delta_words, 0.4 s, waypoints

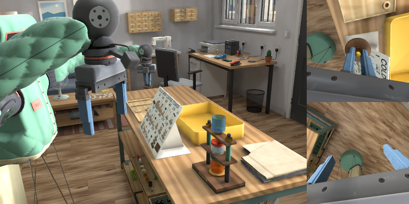R -110 222 565, 0 100 0, -45 0 -89, 110. L -58 461 1735, 0 100 0, 99 0 -15, 14. Base. Camera 742, -1 32 95, 100 5 0

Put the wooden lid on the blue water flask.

R near 1 L right 36 up 51 near 72 tipaway 0 close 14 B500500500
